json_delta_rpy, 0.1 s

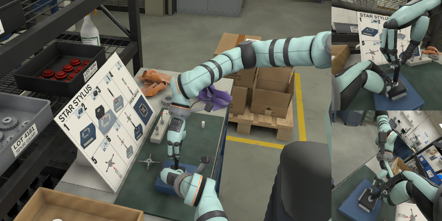R 456 -13 987, 0 -2 -100, 12 99 -2, 4, tips 12 31 104, 20 47 105, 6 48 105. L 455 6 927, 1 -75 -67, -100 -1 0, 0, tips 15 -32 104, 14 -45 104, 5 -37 61. Base. Camera 285 649 1649, 24 -77 -59, -96 -28 -2

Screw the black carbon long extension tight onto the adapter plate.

{"right": {"position": {"x": 0.0, "y": 0.5, "z": -0.1}, "rotation": {"roll": 0.0, "pitch": 0.0, "yaw": -12.1}, "grip": 0.00}}
